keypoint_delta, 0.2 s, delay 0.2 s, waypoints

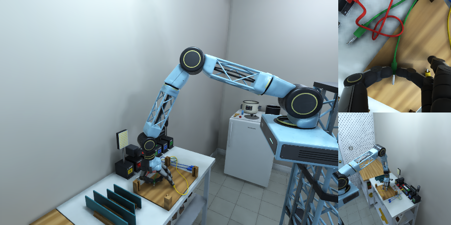R -79 685 908, 12 98 14, 99 -13 4, 6, tips 0 -17 158, 30 94 176, 0 12 160, -30 101 173. Camera 710, 0 28 96, 100 -1 0

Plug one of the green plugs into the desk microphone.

R510511495480500506489503505t500499500i500500500m500501500r500500500
